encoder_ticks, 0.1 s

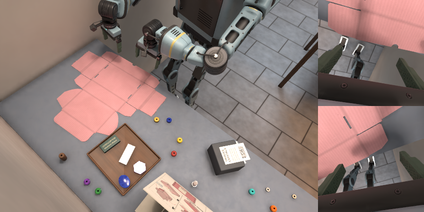R joints 40 19 -29 95 33 -113 32, 453 -208 94, 0 0 -100, 0 -100 0, 110. L joints 69 14 -85 96 60 -85 97, 378 -13 83, 5 -8 -100, 27 -96 9, 110. Torso joints 518. Base. Camera 924 581 976, -39 -34 -86, -74 66 8
2498,2267,1718,3126,2425,759,2410,110,2829,2206,1077,3143,2732,1075,3148,110,518,0,0,2048

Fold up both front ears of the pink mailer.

2498,2266,1718,3126,2425,759,2410,110,2835,2197,1068,3137,2750,1042,3184,110,518,0,0,2048
